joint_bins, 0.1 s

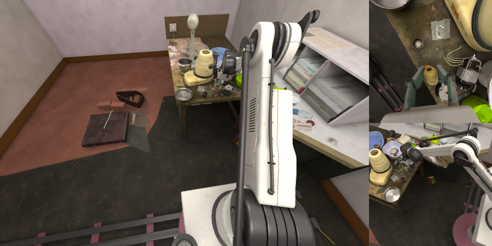R joints 15 60 126 9 83 90, 862 -179 95, 15 12 -98, 95 -27 12, 32. Torso joints 285. Camera 53 189 753, 59 -9 -80, -14 -99 0

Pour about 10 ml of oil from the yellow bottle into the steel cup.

124 131 127 123 133 122 50 128
